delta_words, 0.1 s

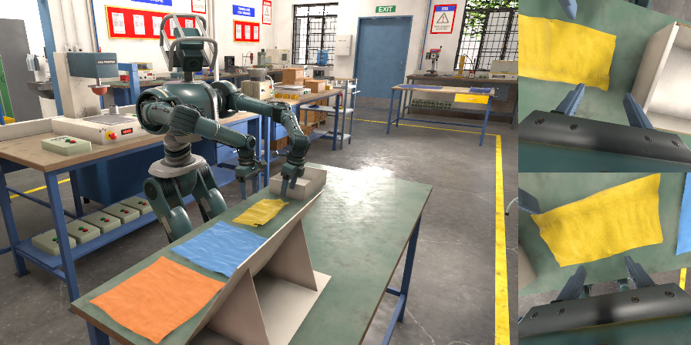R -32 553 1309, 8 100 -4, -52 0 -85, 70. L 123 549 1346, -17 98 10, 52 0 85, 70. Base. Camera 621, 0 33 94, 100 -1 0

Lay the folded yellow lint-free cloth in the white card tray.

R right 1 away 2 L right 0 tipaway 0
